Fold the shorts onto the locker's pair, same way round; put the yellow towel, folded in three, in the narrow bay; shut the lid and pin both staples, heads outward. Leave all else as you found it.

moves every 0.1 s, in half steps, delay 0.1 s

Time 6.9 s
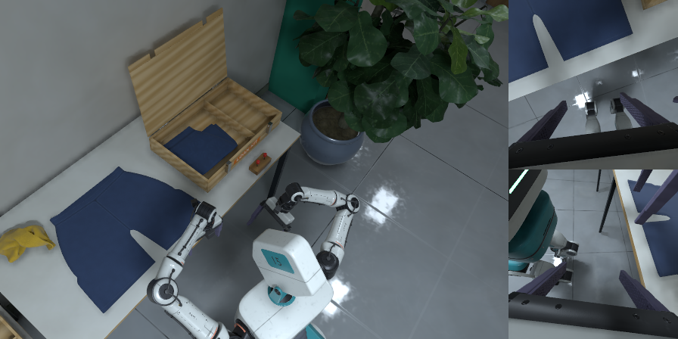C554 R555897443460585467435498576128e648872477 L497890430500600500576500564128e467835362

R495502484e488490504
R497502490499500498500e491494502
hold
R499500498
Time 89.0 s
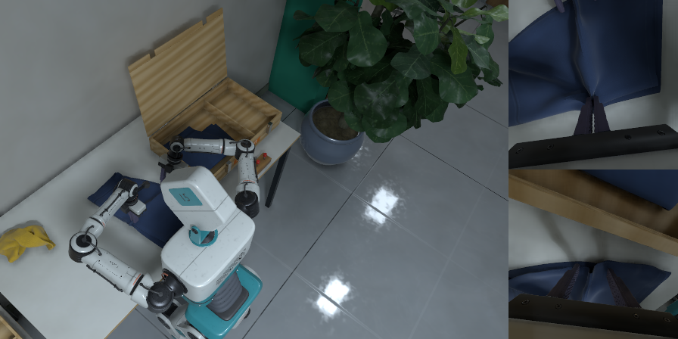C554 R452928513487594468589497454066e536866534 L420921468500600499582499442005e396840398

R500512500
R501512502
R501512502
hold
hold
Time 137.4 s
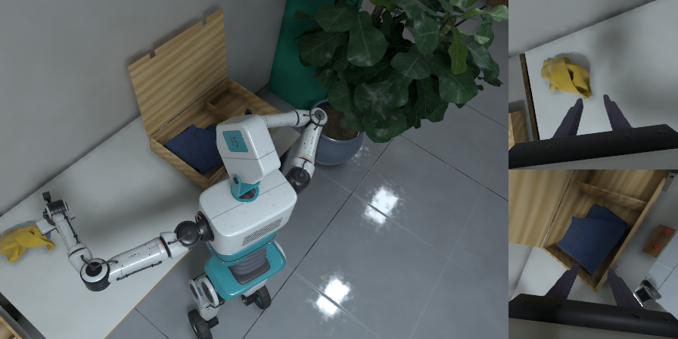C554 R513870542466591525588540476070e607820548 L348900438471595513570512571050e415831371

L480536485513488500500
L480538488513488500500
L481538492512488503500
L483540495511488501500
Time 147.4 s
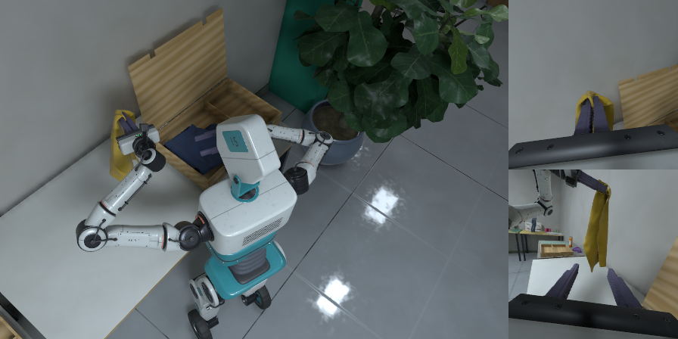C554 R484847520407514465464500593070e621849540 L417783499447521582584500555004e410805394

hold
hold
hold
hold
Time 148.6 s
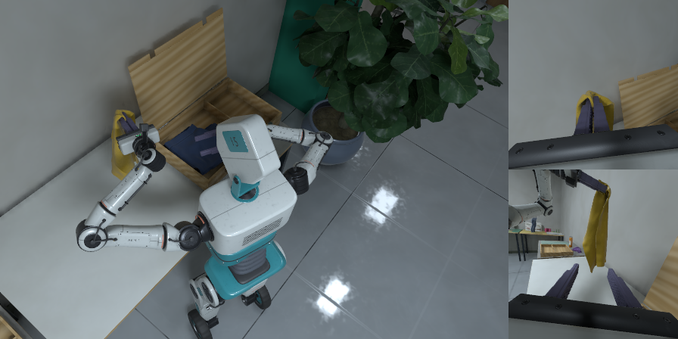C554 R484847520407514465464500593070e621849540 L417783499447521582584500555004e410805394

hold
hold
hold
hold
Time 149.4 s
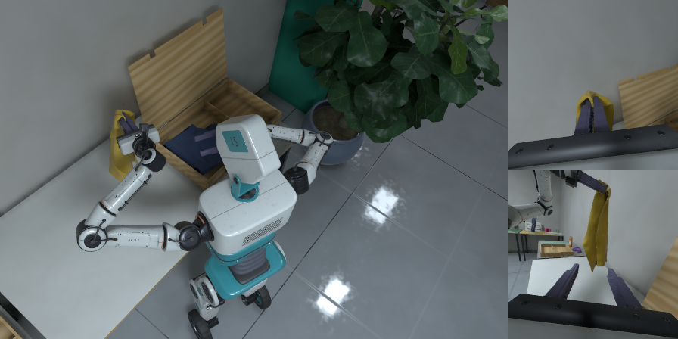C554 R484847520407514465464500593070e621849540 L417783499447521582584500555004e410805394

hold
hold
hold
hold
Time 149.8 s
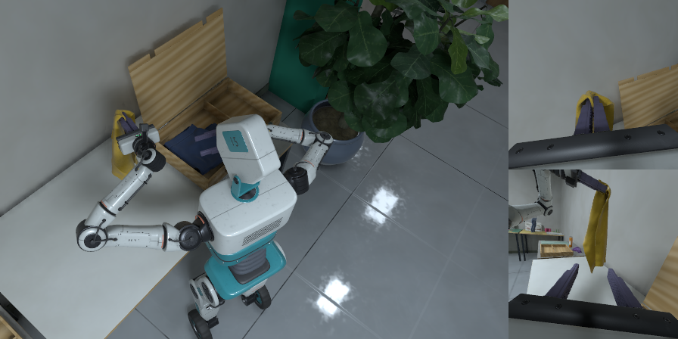C554 R484847520407514465464500593070e621849540 L417783499447521582584500555004e410805394

hold
hold
hold
hold
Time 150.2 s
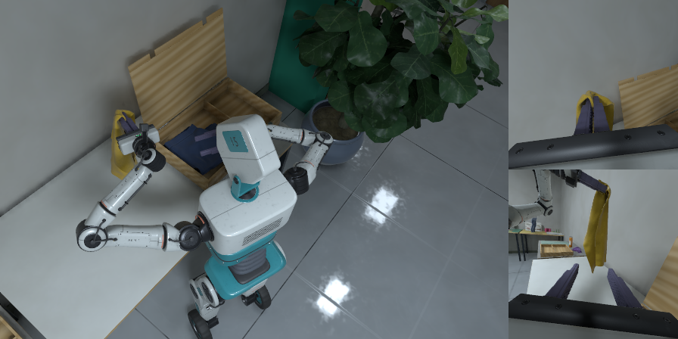C554 R484847520407514465464500593070e621849540 L417783499447521582584500555004e410805394

hold
hold
hold
hold
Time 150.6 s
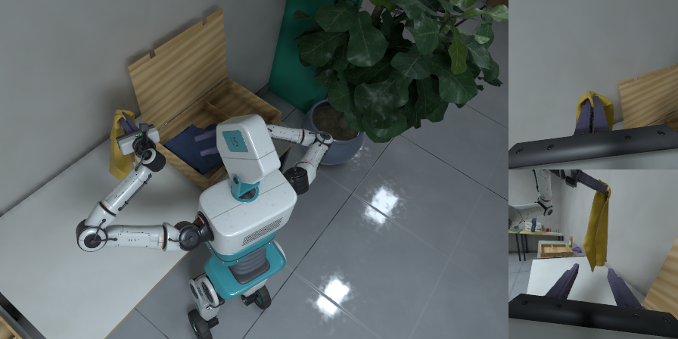C554 R484847520407514465464500593070e621849540 L417783499447521582584500555004e410805394

hold
hold
hold
hold
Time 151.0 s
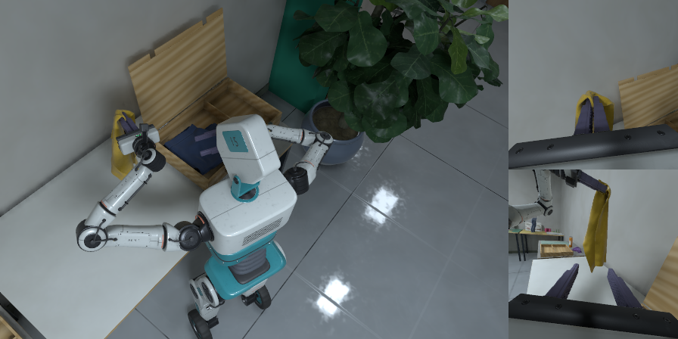C554 R484847520407514465464500593070e621849540 L417783499447521582584500555004e410805394

hold
hold
hold
hold
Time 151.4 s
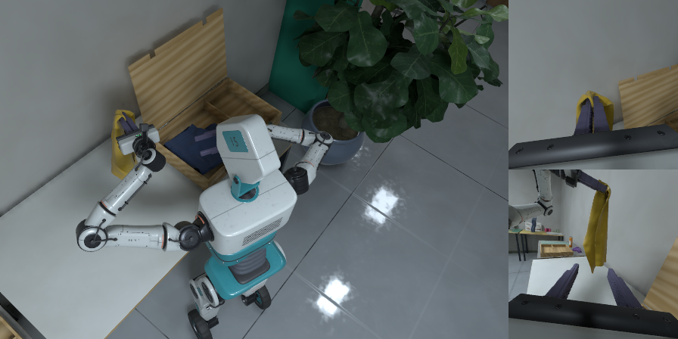C554 R484847520407514465464500593070e621849540 L417783499447521582584500555004e410805394

hold
hold
hold
hold
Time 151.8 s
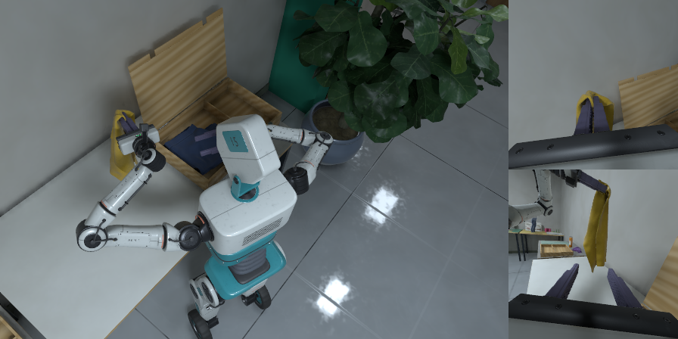C554 R484847520407514465464500593070e621849540 L417783499447521582584500555004e410805394

hold
hold
hold
hold
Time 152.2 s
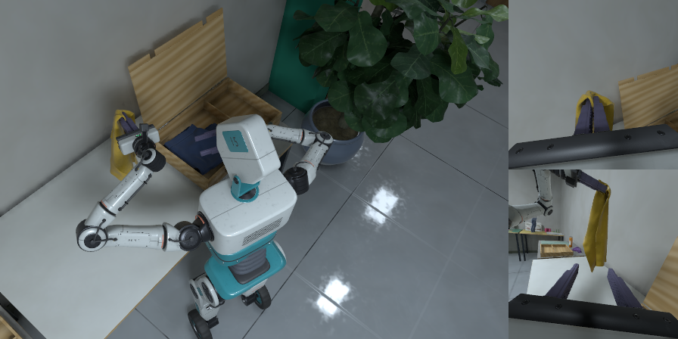C554 R484847520407514465464500593070e621849540 L417783499447521582584500555004e410805394

hold
hold
hold
hold
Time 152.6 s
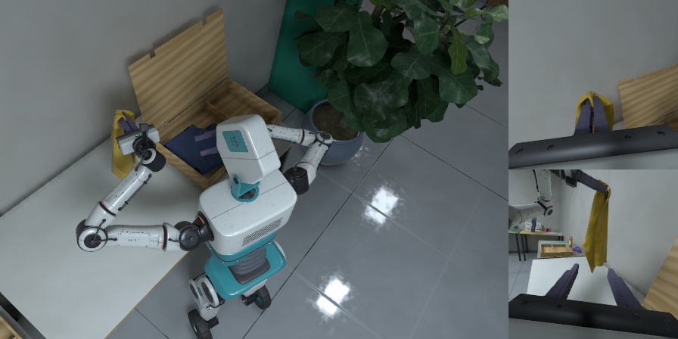C554 R484847520407514465464500593070e621849540 L417783499447521582584500555004e410805394

hold
hold
hold
hold
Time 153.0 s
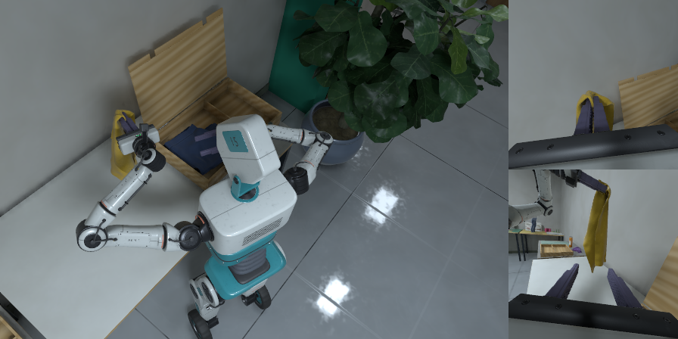C554 R484847520407514465464500593070e621849540 L417783499447521582584500555004e410805394

hold
hold
hold
hold
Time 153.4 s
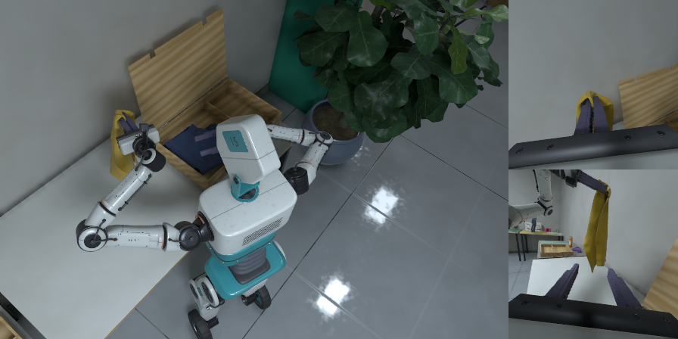C554 R484847520407514465464500593070e621849540 L417783499447521582584500555004e410805394

hold
hold
hold
hold
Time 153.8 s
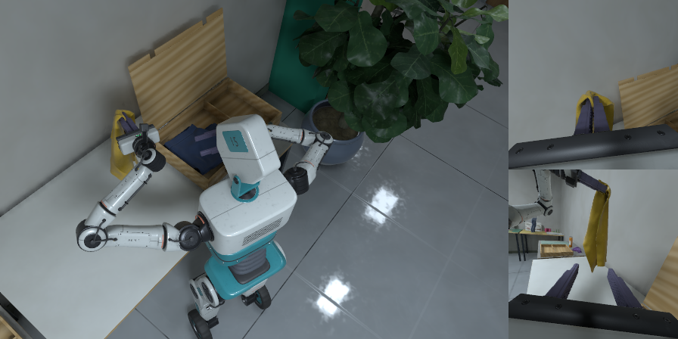C554 R484847520407514465464500593070e621849540 L417783499447521582584500555004e410805394

hold
hold
hold
hold
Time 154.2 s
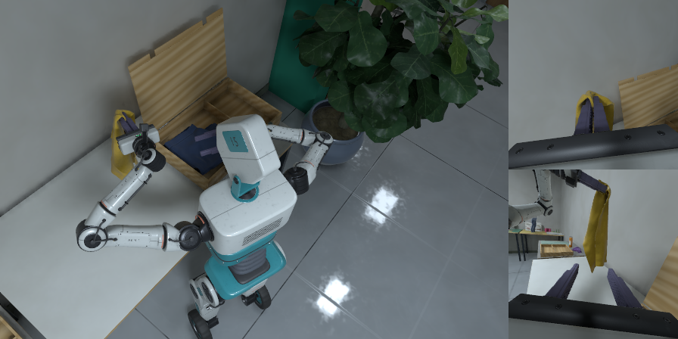C554 R484847520407514465464500593070e621849540 L417783499447521582584500555004e410805394

hold
hold
hold
hold
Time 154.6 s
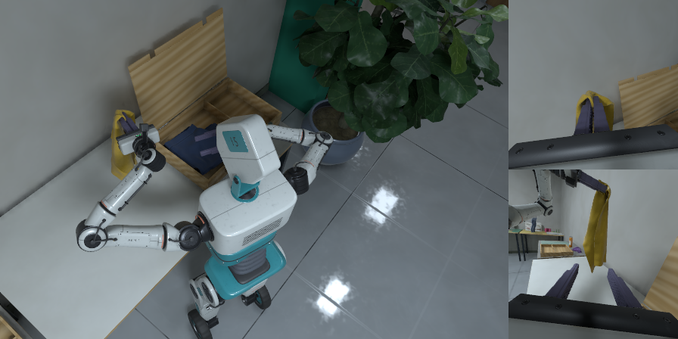C554 R484847520407514465464500593070e621849540 L417783499447521582584500555004e410805394

hold
hold
hold
hold
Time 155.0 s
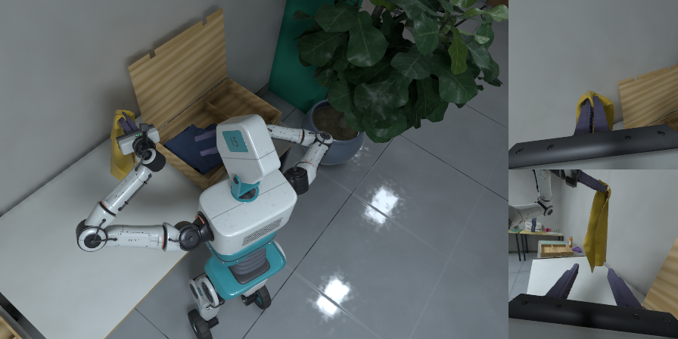C554 R484847520407514465464500593070e621849540 L417783499447521582584500555004e410805394

hold
hold
hold
hold
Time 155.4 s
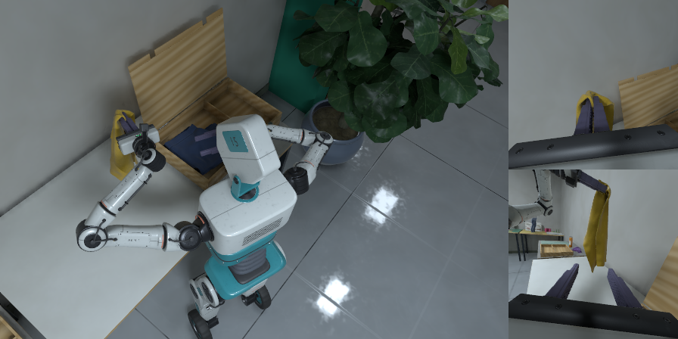C554 R484847520407514465464500593070e621849540 L417783499447521582584500555004e410805394

hold
hold
hold
hold
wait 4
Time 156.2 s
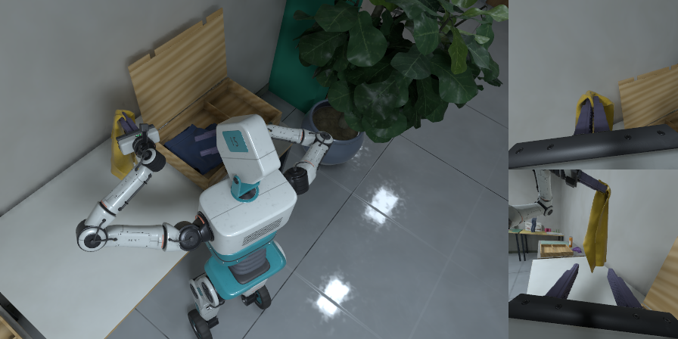C554 R484847520407514465464500593070e621849540 L417783499447521582584500555004e410805394

hold
hold
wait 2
R495506497500500503490 L500496500
R487514493499502506500 L500490500
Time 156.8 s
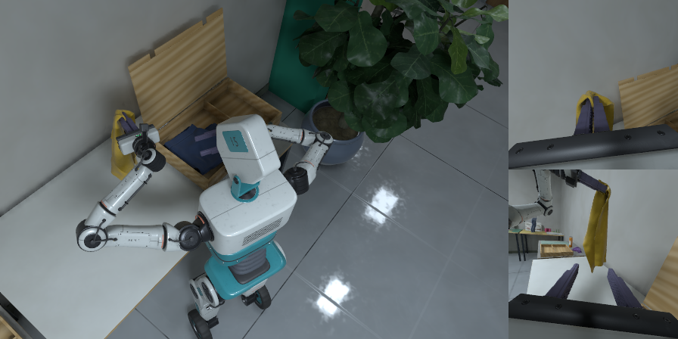C554 R484847520407514465464500593070e621849540 L417783499447521582584500555004e410805394

R480520490498504507500 L500484500
R476524486497504510500 L501480502501502502500
R473528485496504511500 L501478502
R472528487496504511500 L500478500
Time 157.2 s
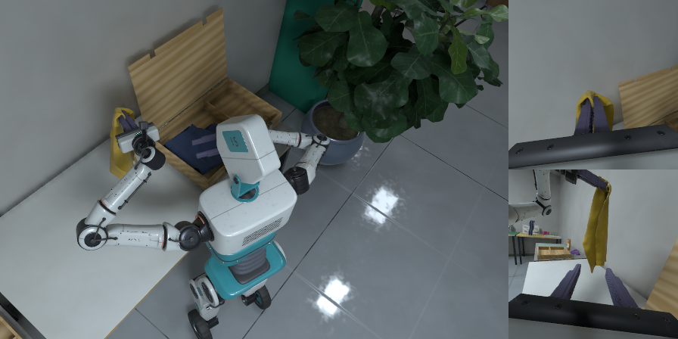C554 R479852518406507467467500594060e617857539 L417779499447521582584500554004e411804395

R472526487496506511500 L500478500501500502500
R472524487497506510500 L500478500
R470522488497504510500 L502478499
R467522487497504510500 L502478499
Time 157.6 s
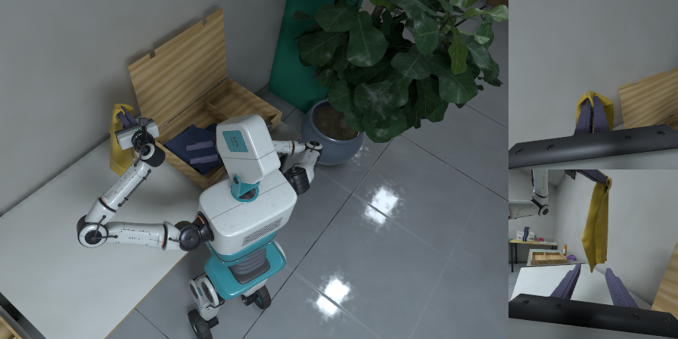C554 R473858515405498470470500595060e611867537 L417774499447520582584500554004e411801397

R468520485497504510500 L500478500
R468520485499504508500 L500478500503500500500
R467520487498504507500 L500478500
R466520489498504507500 L500478500501502502500
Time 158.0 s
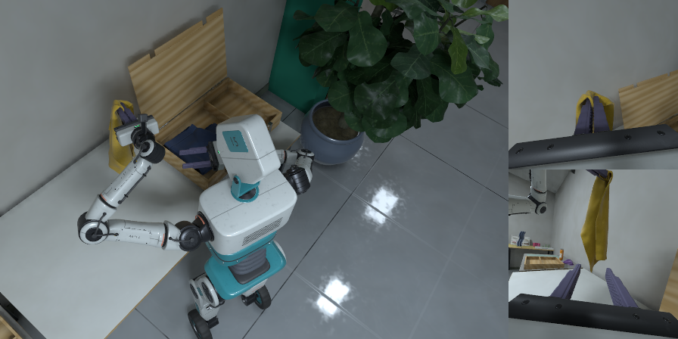C554 R465863511404491473473499596060e604878532 L417769499446519582584500555004e412799399

R466518486499504508500 L500478500e506488501
R466518486497504510500 L500478500e506488501
R465516487496504508500 L501478502501500502500e505488503
R465516487498504507500 L501478502
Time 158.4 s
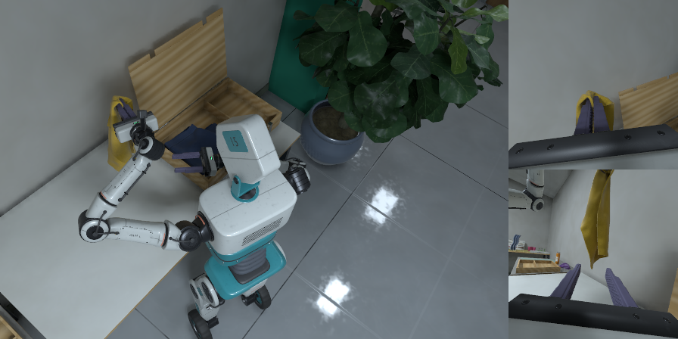C554 R458867508404484476476500597060e595889523 L417764499447519582584500554004e413797399

R465516487498504507500 L500478500
R465516487498504507500 L502480499
R463514486499504508500 L502478499501502502500
R463512488499504508500 L500478500
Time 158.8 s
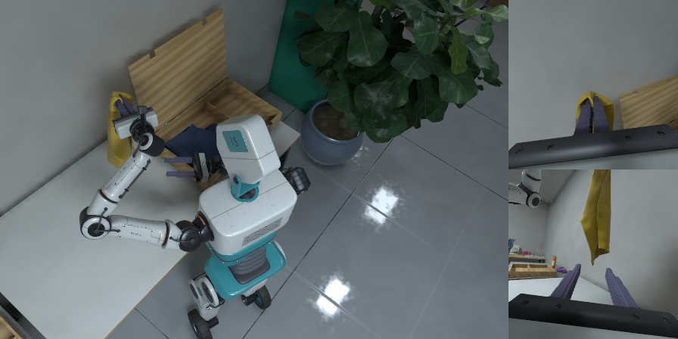C554 R451869506405479478478500598060e589896515 L417760499446519582584500554004e414795400

R467510490498504507500 L499482498503500500500
R473508491498504504500 L500484500
R481504495498502504500 L500488500
R488504497 L500492500
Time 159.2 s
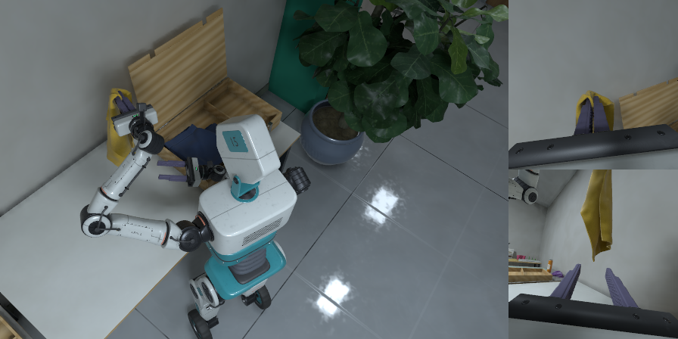C554 R443872503406473481481500598060e579902502 L417756499446517583584500554004e414793402

R493502498
R497500500500502500500
hold
hold
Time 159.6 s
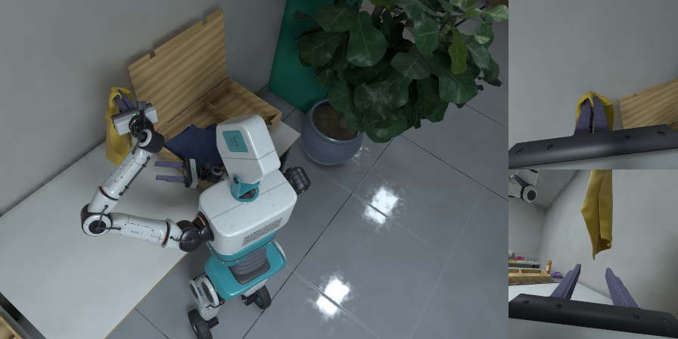C554 R441872503406472482481500598060e578903501 L417755499446517583584500554004e414793402

hold
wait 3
R492496499500500500490
R482492496
R469488493
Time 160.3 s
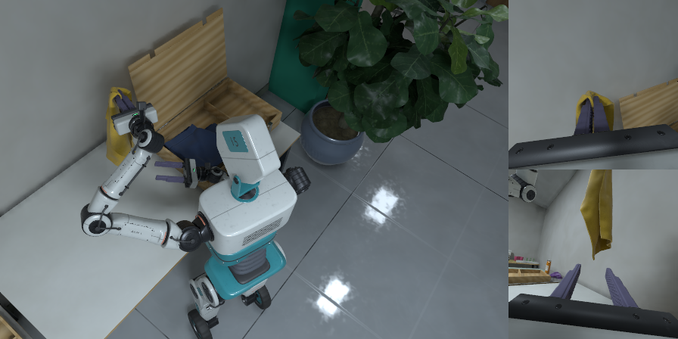C554 R440871503406472482481500598060e576902502 L417755499446517583584500554004e414793402

R461486492
R459486494
R461484492
R459484494
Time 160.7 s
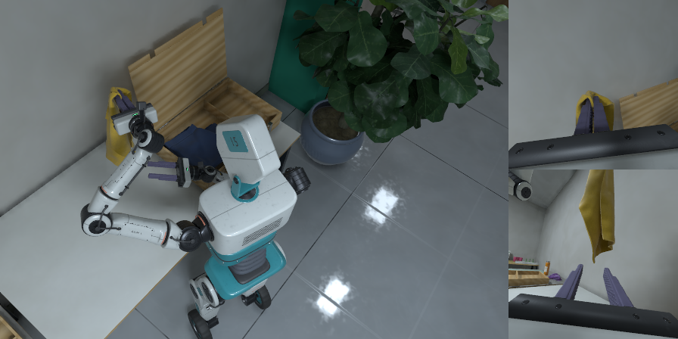C554 R433869501406472482481500598050e570901503 L417755499446517583584500554004e414793402

R459486494
R459484494
R459484494
R459486494
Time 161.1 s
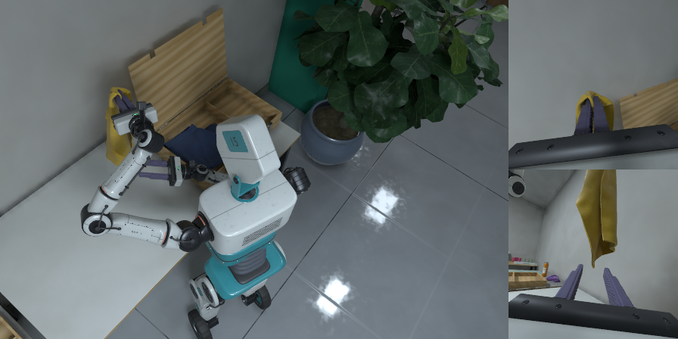C554 R423865499406472482481500598050e558897503 L417755499446517583584500554004e414793402

R461486492
R465486492
R471488495
R478492497
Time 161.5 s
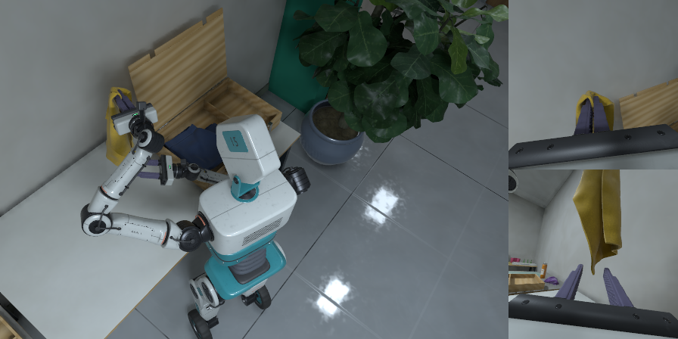C554 R415862498406472482481500598050e552895503 L417755499446517583584500554004e414793402

R486496498
R494498499
hold
hold
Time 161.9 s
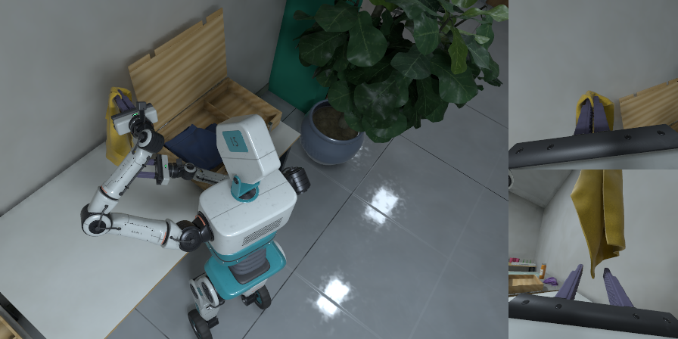C554 R412861497406472482481500598050e549893502 L417755499446517583584500554004e414793402

R500500500500498500460
R500500500500498500460
R500500500500500500460
R500500500500500500460
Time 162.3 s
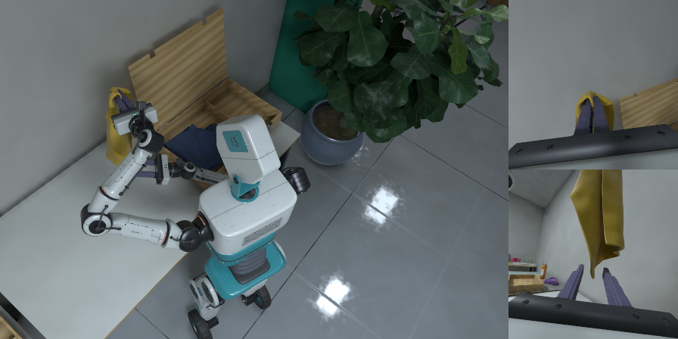C554 R412861497406472481481500598035e549893503 L417755499446517583584500554004e414793402

R500500500500500500476
hold
hold
hold
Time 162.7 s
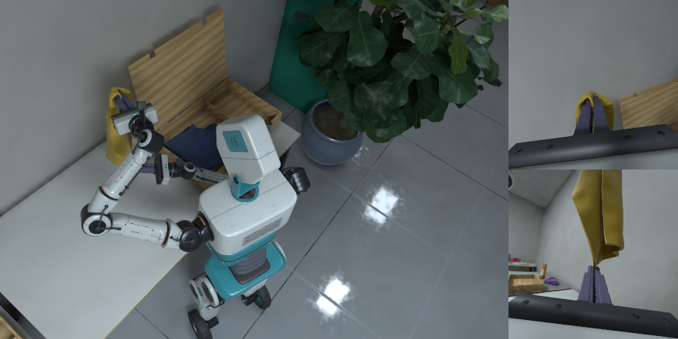C554 R412861497406472481481500598003e549893503 L417755499446517583584500554004e414793402

hold
hold
hold
hold
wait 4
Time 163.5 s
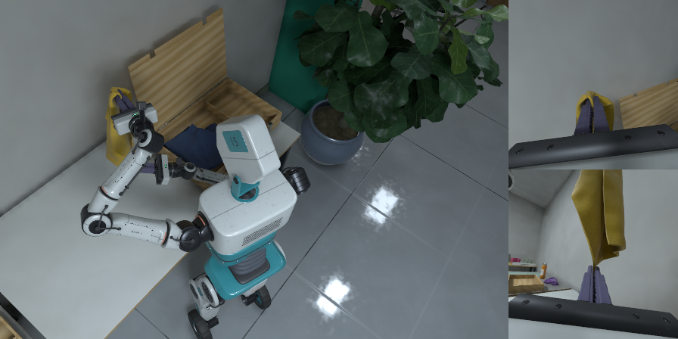C554 R412861497406472481481500598003e549893503 L417755499446517583584500554004e414793402

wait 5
R503492500501500494500 L486500495498502501500
R507482502501498489500 L469502489
R514470505503496485500 L452506481498502501500
R521464507502494483500 L441510477498504501500
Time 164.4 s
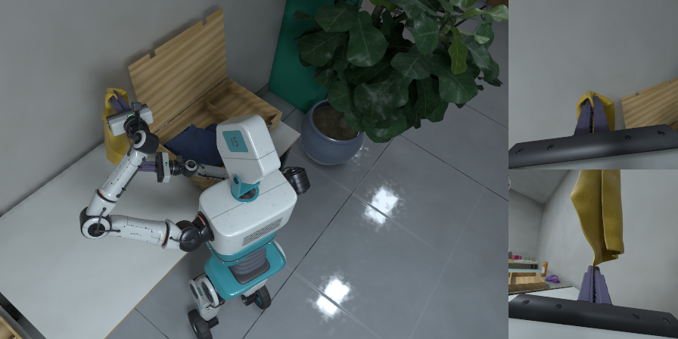C554 R413858498405478481480500598003e550889512 L413756497447518583584501554004e414795400

R523460510501494479500e512338635 L439514474496504501500
R524456511503496475500e509320605 L438520473
R527452512505496473500e514312576 L437524471497502502500
R529444511505494473500 L439530471497504502500
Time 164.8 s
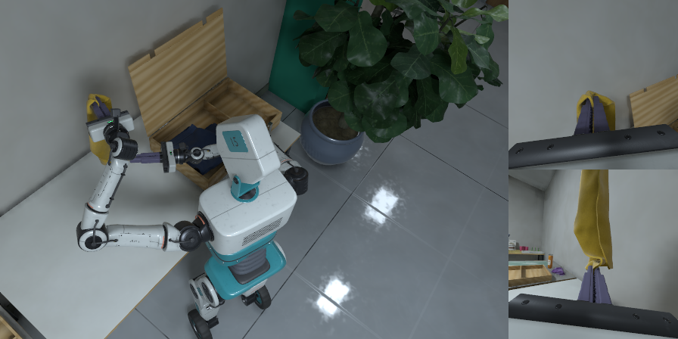C554 R419847501403496477477502597003e554846544 L397760490449520583585504552004e411805391

R527440509505494473500 L447532471496504501500
R529438508503496472500 L455534472496504501500
R529438508502498470500 L459536474494504499500
R529438508502498470500 L463540476496504498500
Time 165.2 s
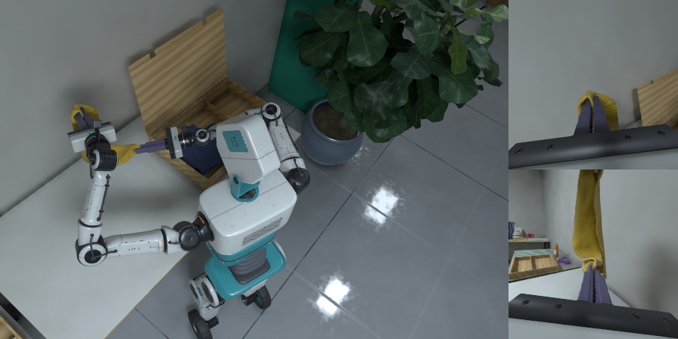C554 R425835503404514475475504597003e558817546 L387767485451522584587505549004e411812385

R528438506502498470500 L466548476496504498500
R528436506502500470500 L467552478496506498500
R528436506503500472500 L471556479498506497500
R529436505503500472500 L472560481496504495500
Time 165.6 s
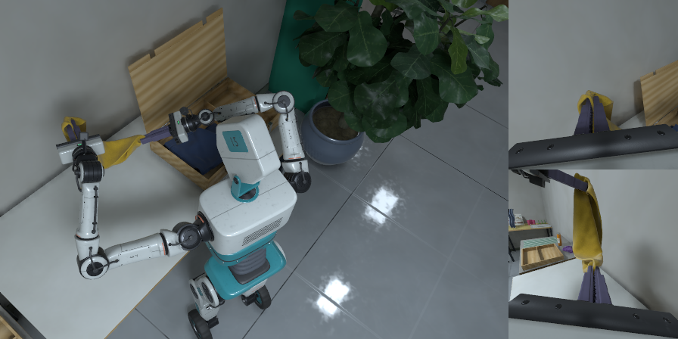C554 R432820504411537475476509597003e565777528 L379779479454525585589505546004e413822375

R529434505502500473500 L475562481495504497500
R528434506502500473500 L476564483496506498500
R528436503503500475500 L479568483496506498500
R528438503501500476500e495478461 L481568482496504498500
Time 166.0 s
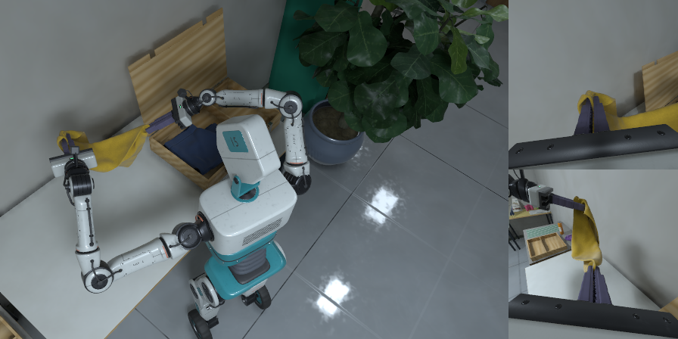C554 R438805506420555476479512597003e567764511 L374794475458529586590504543004e417829367

R527444505501500479500e490494485 L485562484496504498500e521528471
R522452506501500482500e487500493 L489554489
R517464502500500487500e486502495 L492540493499502498500
R513476500500498490500e489502499 L495528494499502498500
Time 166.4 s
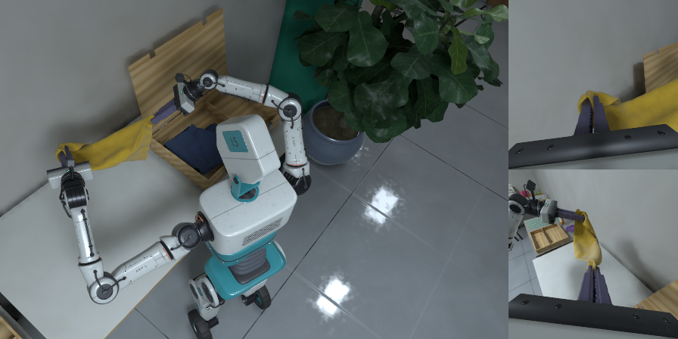C554 R443795507428565476480513597003e565763508 L371805472459530586591504542004e420833362

R507488502e493502501 L499514496
R501496502e498502501
Re501500502
hold
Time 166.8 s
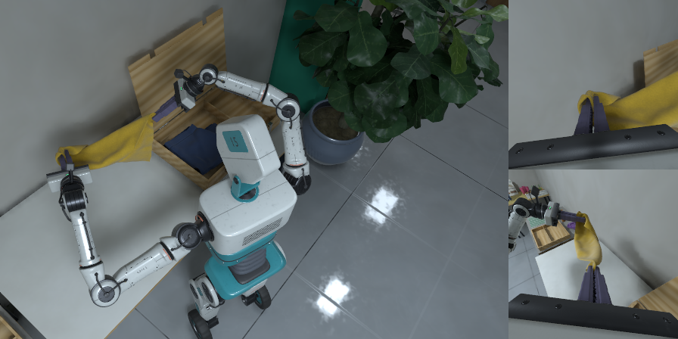C554 R444793507430567476480514597003e563763508 L371808472460531586591504541004e422834360

hold
hold
hold
hold
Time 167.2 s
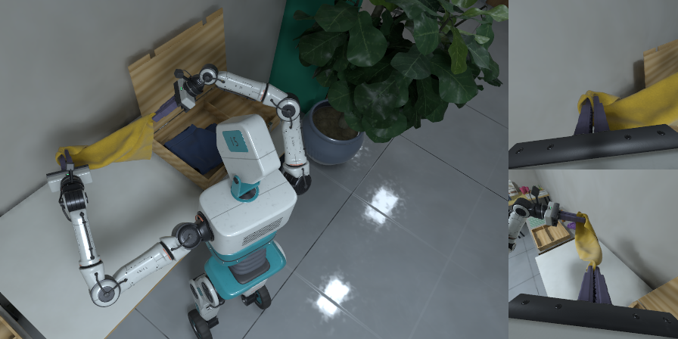C554 R444793507430567476480514597003e563763508 L371808472460531586591504541004e422834360

hold
hold
hold
hold
